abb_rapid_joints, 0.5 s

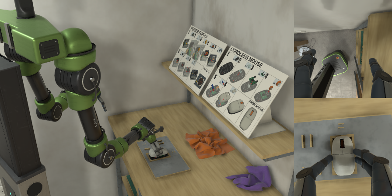R joints -14 4 83 25 -50 110, 578 -96 902, 33 -17 -93, -41 -91 2, 49, tips 0 -33 145, 12 32 146, -12 35 146. L joints 28 9 96 30 -88 121, 507 401 993, -9 6 -99, 83 -55 -10, 126, tips 0 75 145, 12 -74 147, -12 -74 147. Torso joints 794. Camera -437 -1147 1972, 60 66 -46, 73 -68 -3
T_ROB_R: MoveAbsJ [-13.8,4.1,83.3,25.0,-49.9,109.9], vmax, fine, tool0;
T_ROB_R: g_MoveTo 49.4;
T_ROB_R: Set_thumb [0.0,-33.0,144.9];
T_ROB_R: Set_index [11.5,32.2,146.3];
T_ROB_R: Set_middle [-11.5,34.8,146.4];
T_ROB_L: MoveAbsJ [28.0,9.0,96.0,29.6,-87.5,121.4], vmax, fine, tool0;
T_ROB_L: g_MoveTo 126.1;
T_ROB_L: Set_thumb [0.0,75.2,145.4];
T_ROB_L: Set_index [11.5,-74.1,146.5];
T_ROB_L: Set_middle [-11.5,-74.1,146.5];
Set_torso [793.8];

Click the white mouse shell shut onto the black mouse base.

T_ROB_R: MoveAbsJ [-13.8,4.5,80.6,25.9,-47.9,108.6], vmax, fine, tool0;
T_ROB_R: g_MoveTo 34.9;
T_ROB_R: Set_thumb [0.0,-24.4,143.1];
T_ROB_R: Set_index [11.5,26.6,145.3];
T_ROB_R: Set_middle [-11.5,26.4,145.2];
